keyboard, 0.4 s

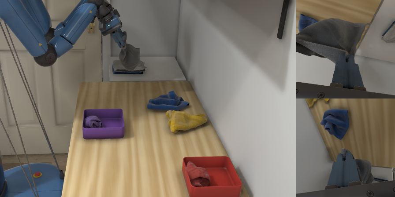R -107 505 1647, 49 87 9, -87 49 1, 4. L -123 505 1805, 50 87 5, -14 2 99, 4. Base. Camera 1590, 1 43 90, 100 -3 0

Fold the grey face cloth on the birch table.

L> x3
